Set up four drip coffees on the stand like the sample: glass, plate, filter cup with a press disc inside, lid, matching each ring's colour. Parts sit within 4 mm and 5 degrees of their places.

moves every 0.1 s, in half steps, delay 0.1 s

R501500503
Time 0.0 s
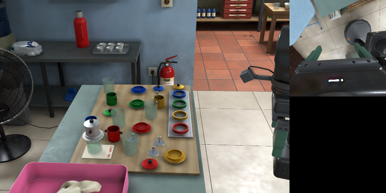C528 R576612406500600500532500595110e636529472

B504498500
B513492500
R498498504 B526484500
B538476500
B546471500
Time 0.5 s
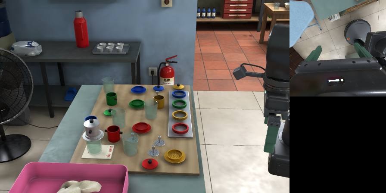C528 R569612414500600500532500595110e629529481

B550469500
B550469500
B546472500
B539476500
B528483500
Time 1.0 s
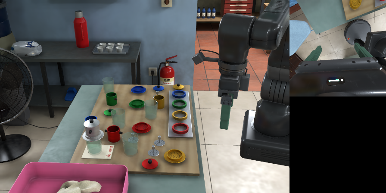C528 R550612437500600500532500595110e610529503

B515491500
hold
hold
hold
hold
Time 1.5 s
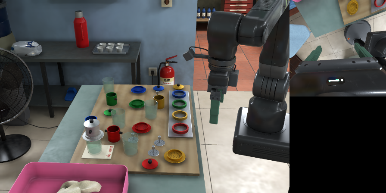C528 R548612440500600500532500595110e607529507

hold
R485510515500498500474
R468522526
R447536540500496500500
R435546552500494500500
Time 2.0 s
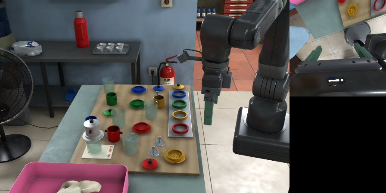C528 R541617445500600500531500595100e604529506

R425552558499494502500
R421554560499492502500
R420554562500490500500
R421554560500490500500
R421554560500490500500
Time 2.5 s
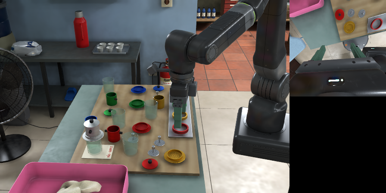C528 R520632460501600500523500597084e592533503

R423554561501488503500
R423554561501488503500
R424554559499490502500
R422554558500490500500
R422556558502490501500
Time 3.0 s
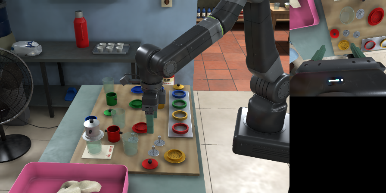C528 R499646476501600499513501599084e574540501

R427556557502492501500
R435554552499494502500
R450546539499496502500
R468534526
R487518511
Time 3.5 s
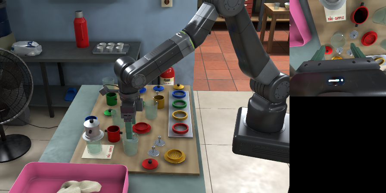C528 R483660487501600500508500600084e558549501

hold
hold
hold
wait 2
R504496502
R506496501
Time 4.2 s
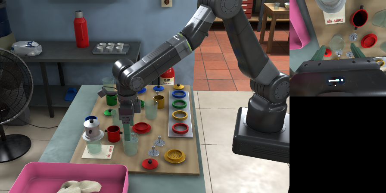C528 R483661488500600500508500600084e558549501

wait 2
R502498501
hold
R502508501
R503526499
R503538499
